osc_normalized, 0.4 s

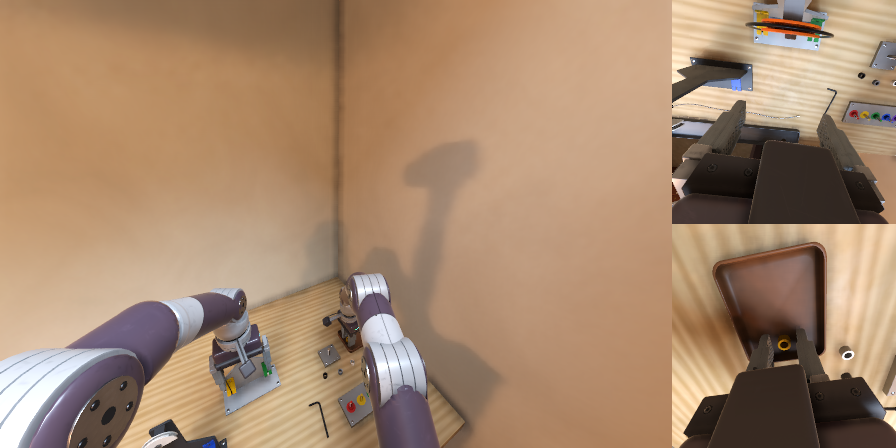R 528 -340 19, 0 0 -100, -100 -9 0, 32. L 414 15 249, 0 0 -100, 0 -100 0, 94. Base. Camera 26 -42 818, 80 -39 -45, -44 -90 0

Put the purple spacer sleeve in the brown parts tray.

[-0.005, -0.005, 0.141, 0.000, 0.000, 0.000, 0.31, 0.000, 0.000, 0.000, 0.000, 0.000, 0.000, -1.00, 0.000, 0.000, 0.000]
